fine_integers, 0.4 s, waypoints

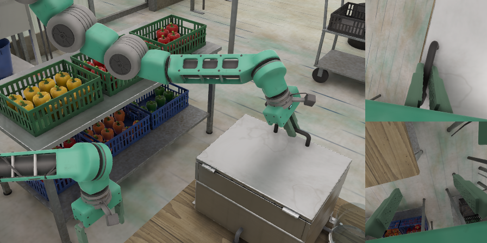R 400 48 973, 0 0 -100, 0 -100 0, 104. L 651 570 1101, 34 32 -88, 0 -94 -34, 12. Base. Camera 932 -290 1759, -51 63 -59, 77 63 0
39958,4753,97287,-31415,-1,-4,10400,65063,57034,110126,-27540,860,-4885,1153,0,0,0

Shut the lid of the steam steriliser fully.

40009,4761,97292,-31418,-3,2,10400,65218,57304,108847,-27803,924,-5015,102,-16,-17,0
